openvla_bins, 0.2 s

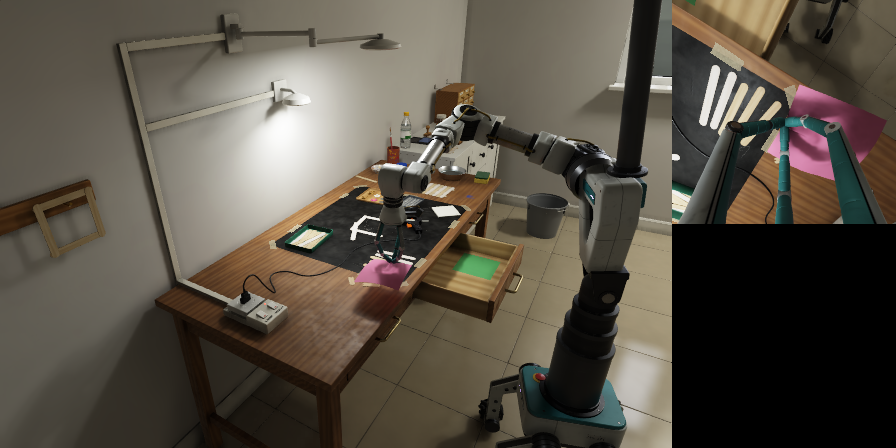R 189 116 1436, 7 87 48, -54 44 -72, 0, tips 0 -3 200, 4 4 200, -7 5 200. Base. Camera 1612, -4 -89 -45

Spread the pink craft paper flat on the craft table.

128 128 128 128 128 128 15 128 128 128 128 128 128 128 128 128 159 161 128
